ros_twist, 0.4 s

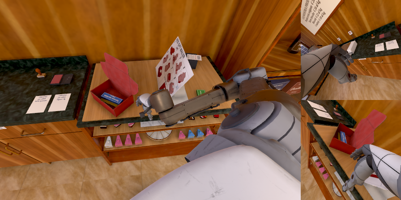R 484 -276 119, 4 0 -100, 100 -8 4, 97, tips 9 -6 134, 25 108 136, 7 108 135, -12 108 132. L 562 453 401, 21 1 -98, -97 -9 -21, 40, tips 14 -22 134, 25 -79 136, 6 -78 135, -11 -79 132. Base. Head -36 50. Camera 117 -45 723, 52 -38 -76, -59 -81 0

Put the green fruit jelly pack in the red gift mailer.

right_twist: {linear: {x: -0.197, y: -0.181, z: -0.029}, angular: {x: 0.00, y: -0.01, z: 0.54}}
right_gripper: {position: 0.097}
right_thumb: {thumb_x: 0.000, thumb_y: 0.000, thumb_z: 0.000}
right_index: {index_x: 0.000, index_y: 0.000, index_z: 0.000}
right_middle: {middle_x: 0.000, middle_y: 0.000, middle_z: 0.000}
right_ring: {ring_x: 0.000, ring_y: 0.000, ring_z: 0.000}
left_twist: {linear: {x: 0.000, y: -0.001, z: 0.000}, angular: {x: 0.00, y: 0.00, z: 0.00}}
left_gripper: {position: 0.040}
left_thumb: {thumb_x: 0.000, thumb_y: 0.000, thumb_z: 0.000}
left_index: {index_x: 0.000, index_y: 0.000, index_z: 0.000}
left_middle: {middle_x: 0.000, middle_y: 0.000, middle_z: 0.000}
left_ring: {ring_x: 0.000, ring_y: 0.000, ring_z: 0.000}
cmd_vel: {linear: {x: 0.000, y: 0.000}, angular: {z: 0.000}}
head: {pan: 0.00, tilt: 0.00}
